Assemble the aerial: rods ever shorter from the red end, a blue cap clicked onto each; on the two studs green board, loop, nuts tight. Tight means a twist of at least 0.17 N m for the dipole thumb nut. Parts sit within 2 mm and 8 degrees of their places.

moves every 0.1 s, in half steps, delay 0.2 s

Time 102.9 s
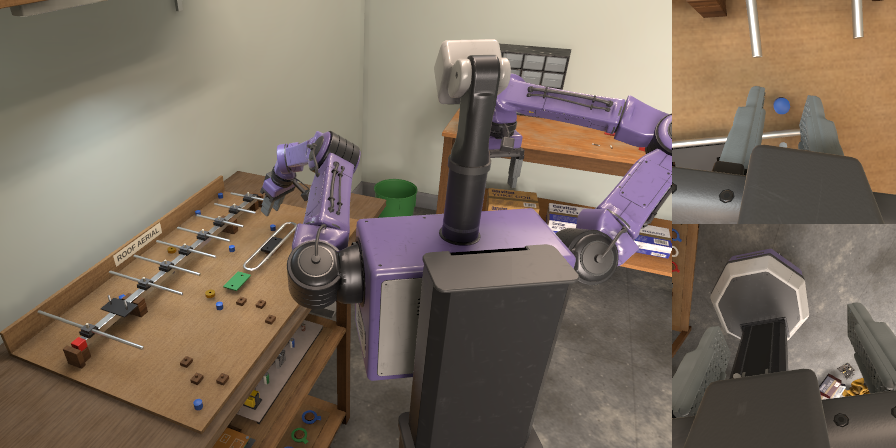C532 R591645527500600500599500511094e663600484 L450699593465589527562501578030e499618506

hold
hold
L500514498502500500500
L500530498
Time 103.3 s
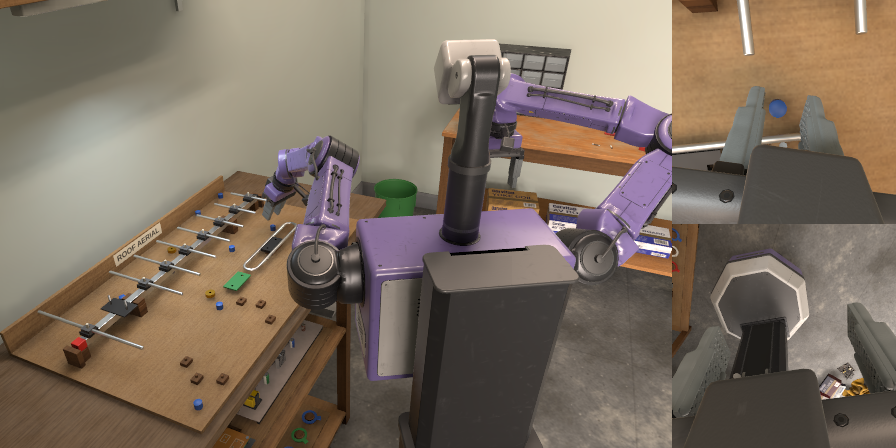C532 R591645527500600500599500511094e663600484 L450701593465589528562500578030e499619507

L500548496
L500554498
L498544498
L500532500
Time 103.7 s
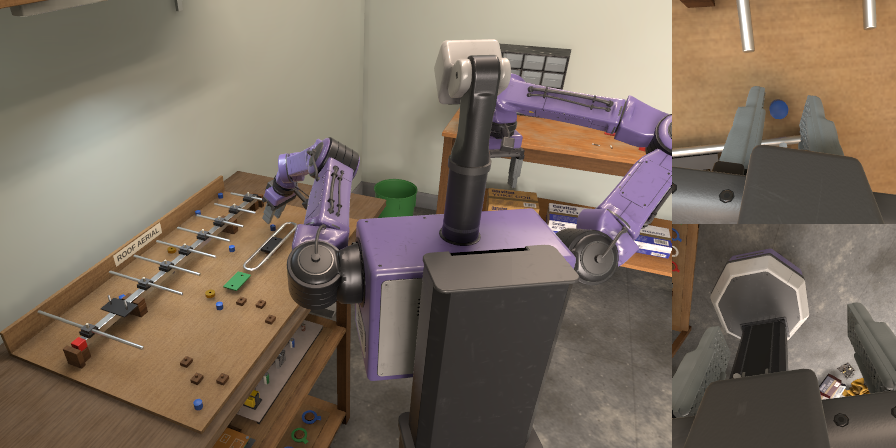C532 R591645527500600500599500511094e663600484 L450706593465589529562500578030e499622508

L500516500
hold
hold
hold
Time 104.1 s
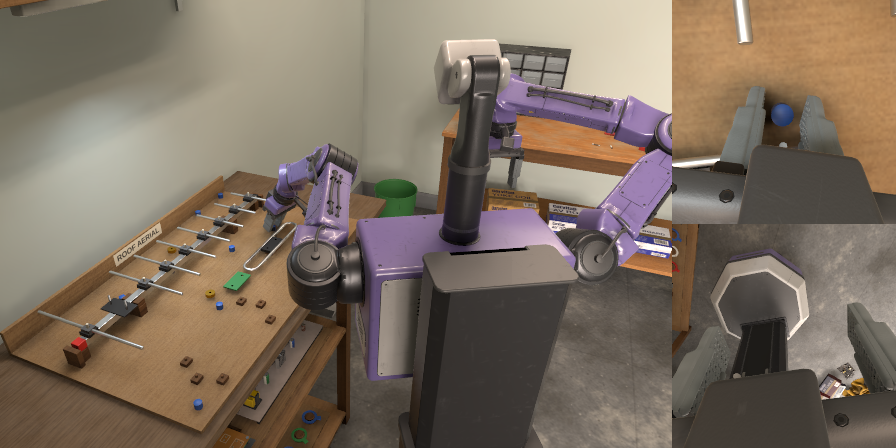C532 R591645527500600500599500511094e663600484 L450712593465589528562500578030e498624508

L500498500500500500470
hold
hold
L500500500
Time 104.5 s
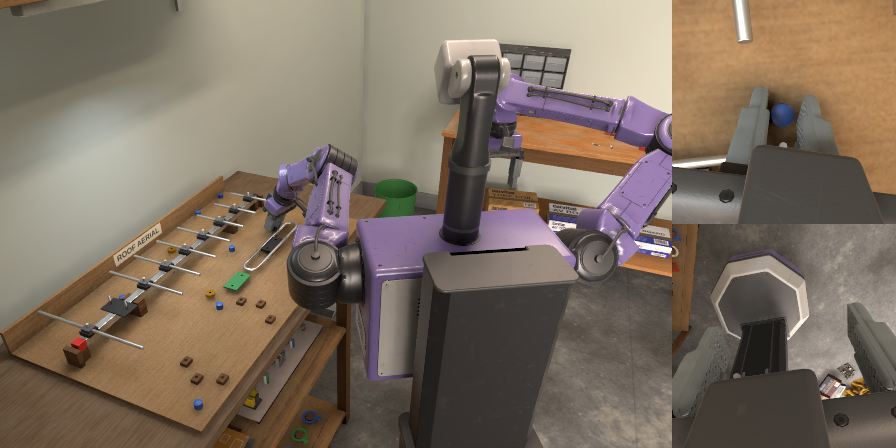C532 R591645527500600500599500511094e663600484 L450712593465589529562500578016e498624508

L500494500
L500484500
L498460500
L496430500500502500500
L484404503500504500500
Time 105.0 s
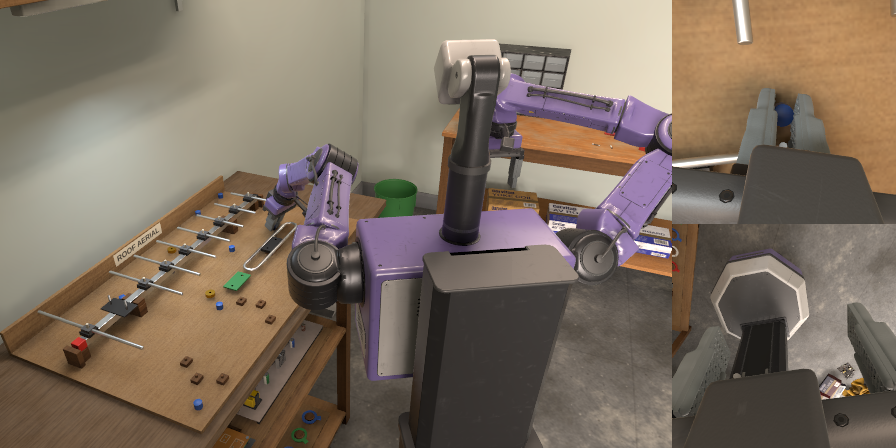C532 R591645527500600500599500511094e663600484 L450710593465589529562500578015e499623508

L465388509500510500500
L437396515500516500500
L408422525498524500500
L390456529500528500500
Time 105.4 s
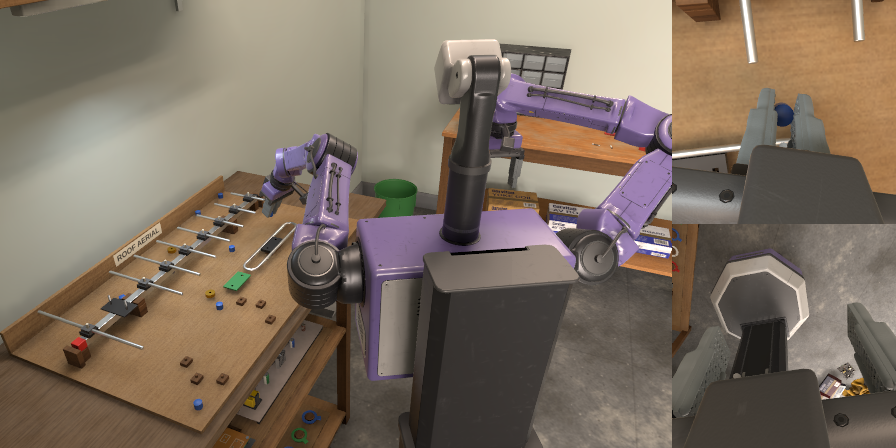C532 R591645527500600500599500511094e663600484 L447694594466589530565499576015e495614505

L384482531500530500500
L400496526502526502500
L425500520502520502500
L455500512
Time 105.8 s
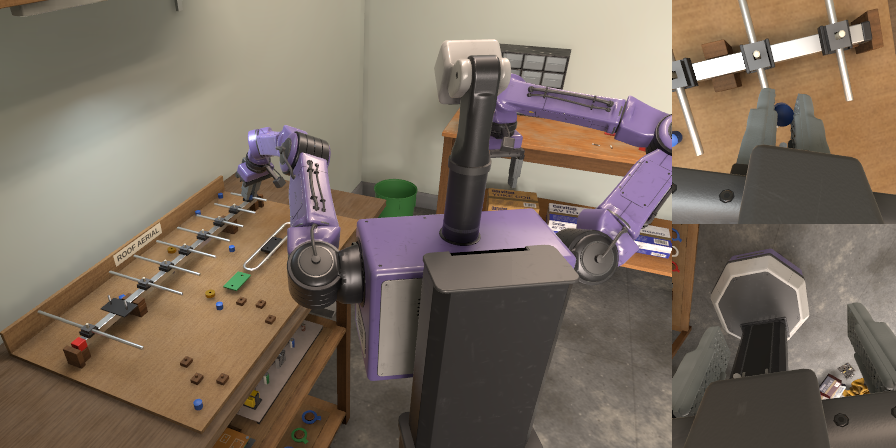C532 R591645527500600500599500511094e663600484 L429687599471589534576500565015e477619506

hold
L494500502500502500500
hold
hold
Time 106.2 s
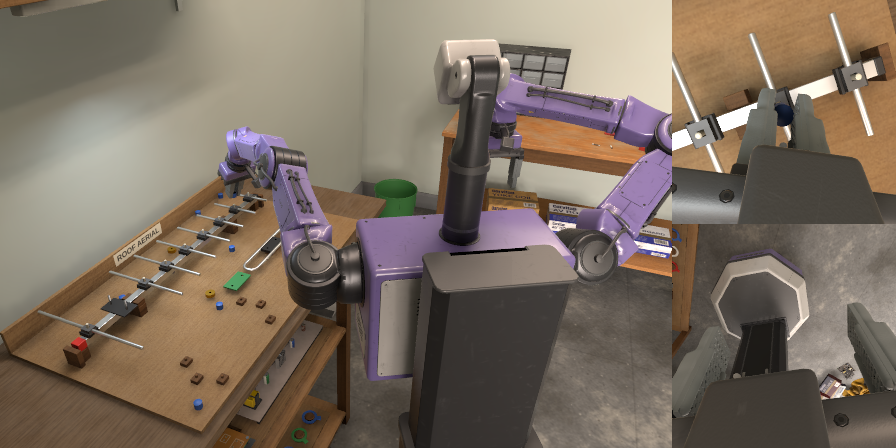C532 R591645527500600500599500511094e663600484 L422687601473589537580500560015e472623506

hold
L500510500
L500518500
L500532500
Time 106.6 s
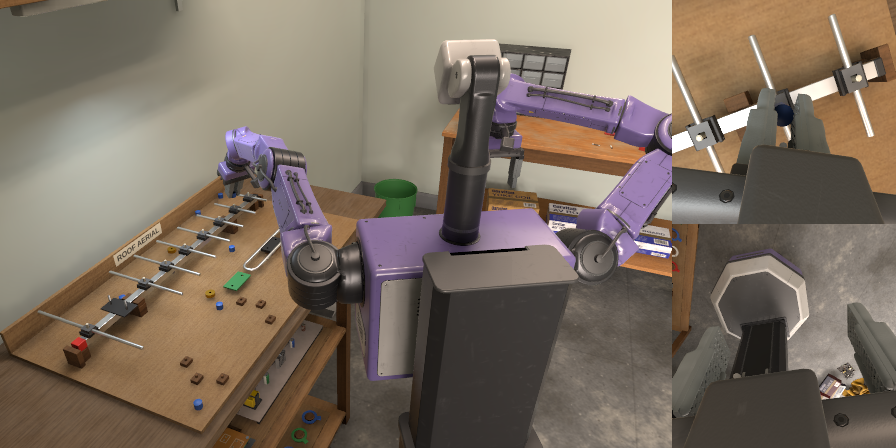C532 R591645527500600500599500511094e663600484 L422687601473589537581500559015e471623506

L500538500
L500540500
L500536500
L498536502
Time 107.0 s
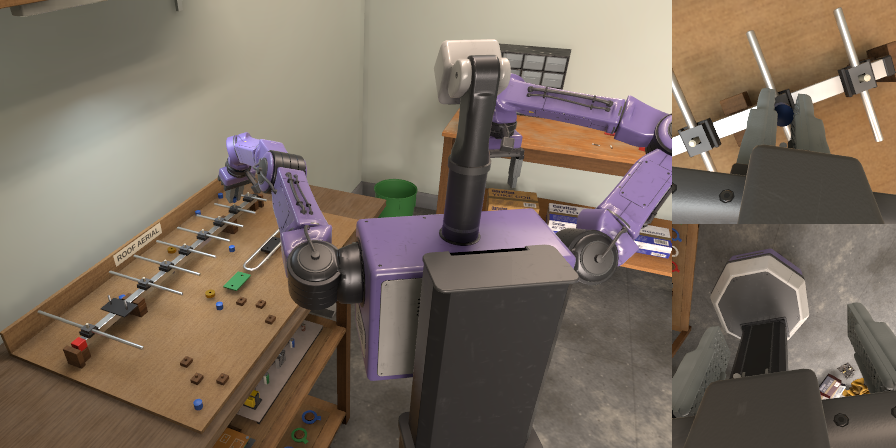C532 R591645527500600500599500511094e663600484 L422693601473589537581500559015e471626506

L496536504
L498530502500500500500
hold
hold
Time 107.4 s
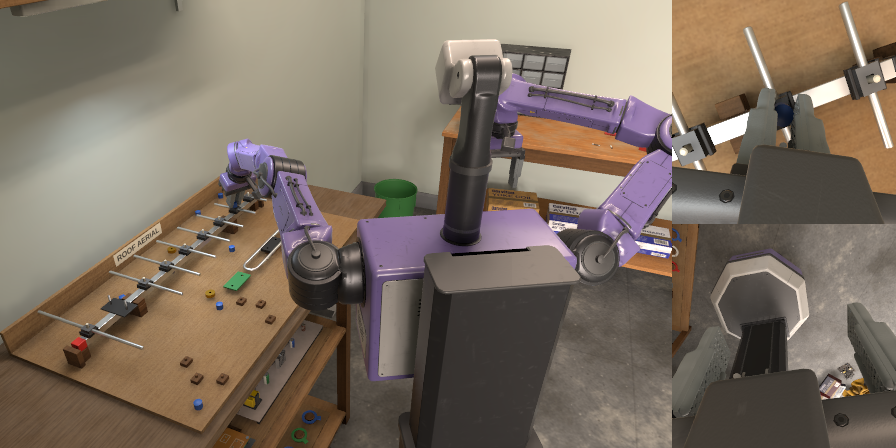C532 R591644526500600500599500511094e663600484 L421695601472588538581500559015e471629507

L496526502
L498518500
L500506500
L500498498
L502490498
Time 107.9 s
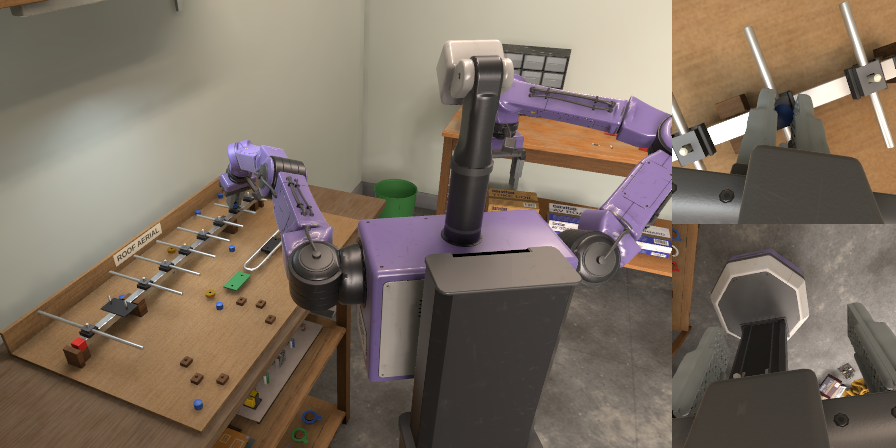C532 R591645526500600500599500511094e663600484 L421696601472588538581500559015e471628507

L502488498
hold
hold
hold
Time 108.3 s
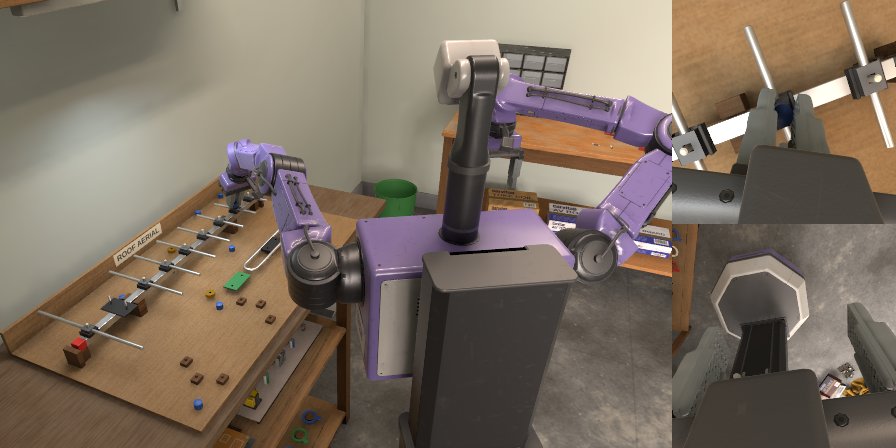C532 R591645527500600500599500511094e662600484 L421695601473589537581500559015e471626506

hold
L502502500
L502506500
hold
L500502500500500500512
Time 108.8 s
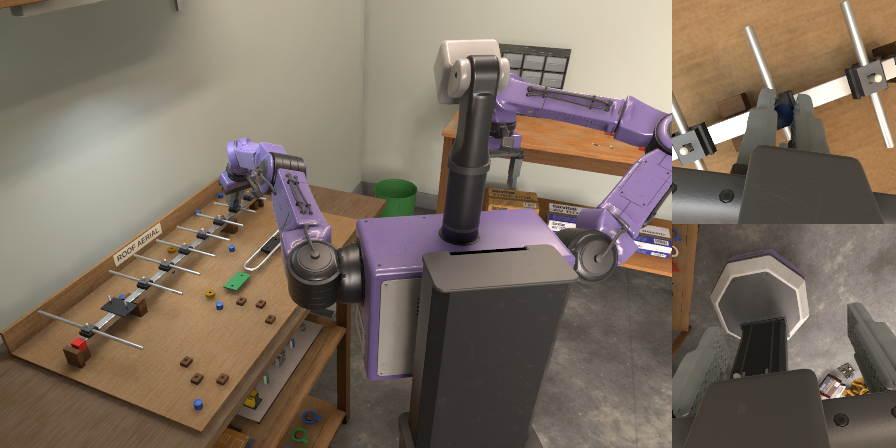C532 R591645527500600500599500511094e662600484 L421695601473589537581500559015e471627507

hold
hold
hold
L500500498
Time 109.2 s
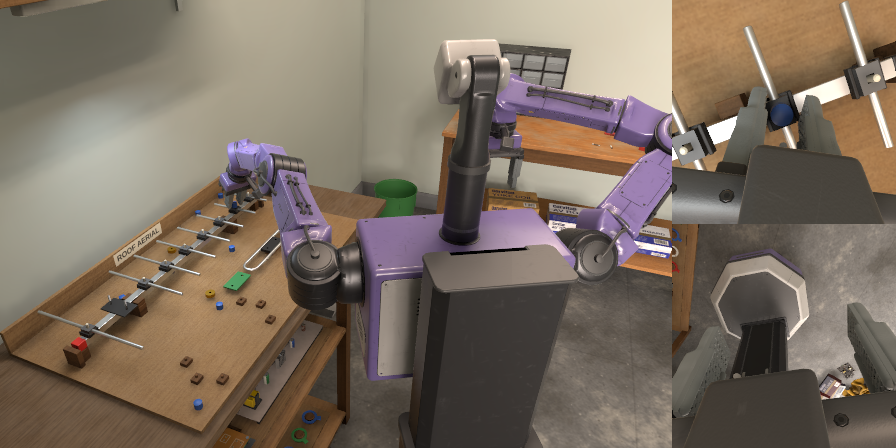C532 R591645527500600500599500511094e662600484 L422695601473589537581500559027e471627507

L502488494498502498500
L503472486496506498500
L503460466489514493500
L505462443483522489500
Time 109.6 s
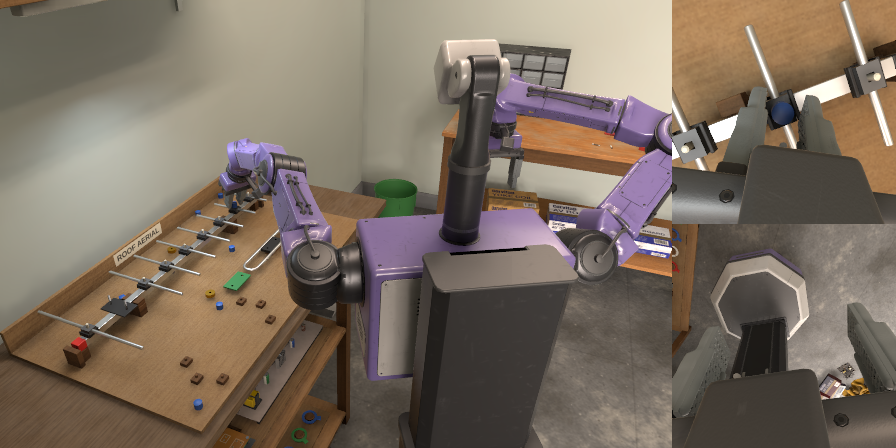C532 R591645527500600500599500511094e663600484 L422694600474589537581500558027e471625506

L508470427477530486500e486436473
L510484419473534484500
L511494415471536486500
L509500413469534486500
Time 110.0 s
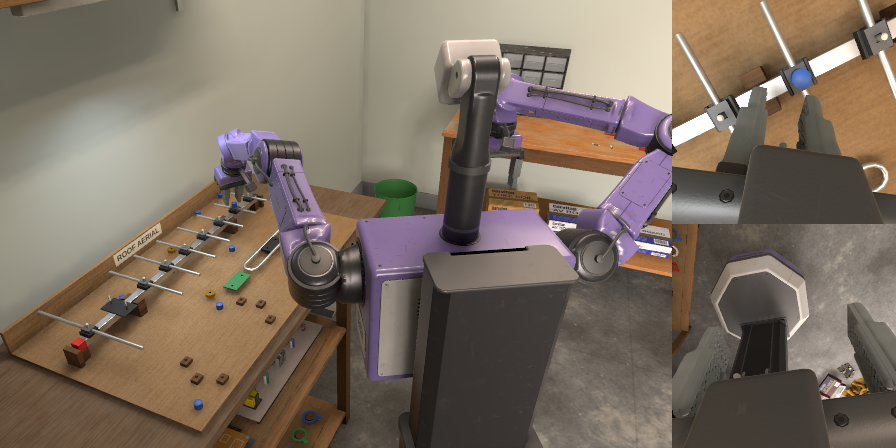C532 R591645527500600500599500511094e662600484 L423688590485594530589500546027e469615502

L507504413469534488500
L507504413469534490500
L505506417469532492500
L506506425471530494500
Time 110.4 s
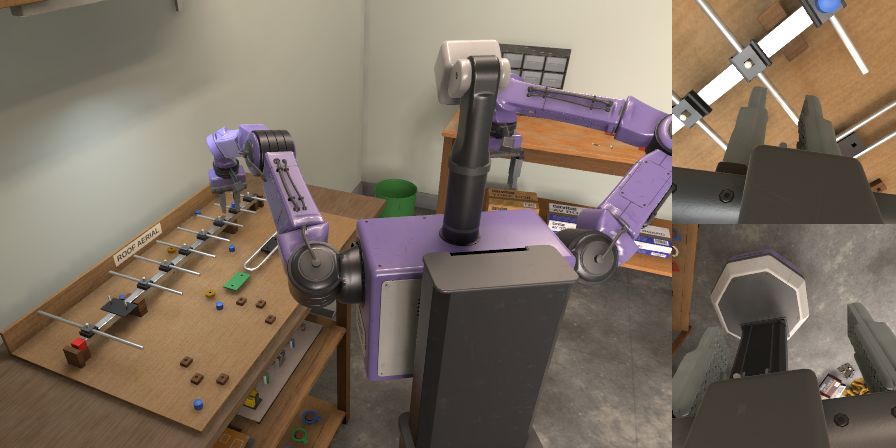C532 R591645527500600500599500511094e662600484 L424689576496599515596500527027e466609498

L503508444478522496500
L503508462486516497500
L500506478492508499500
hold
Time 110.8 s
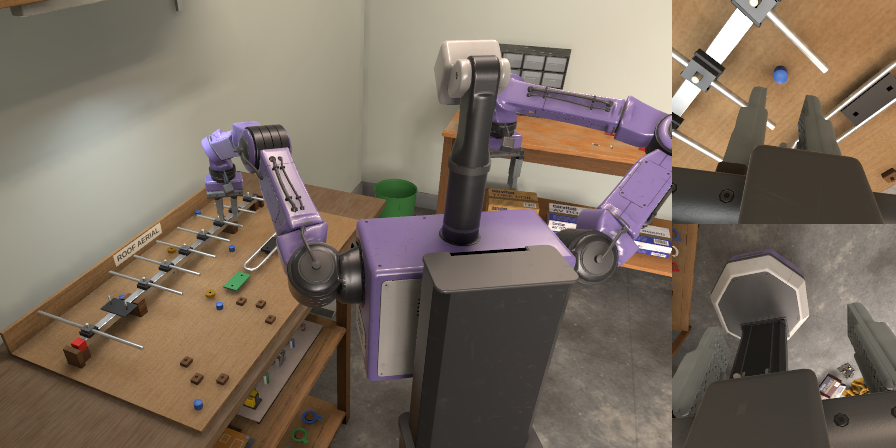C532 R591645527500600500599500511094e662600484 L425690565500600502599500512027e465606496

hold
L500500500
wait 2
L500512500
L500528500
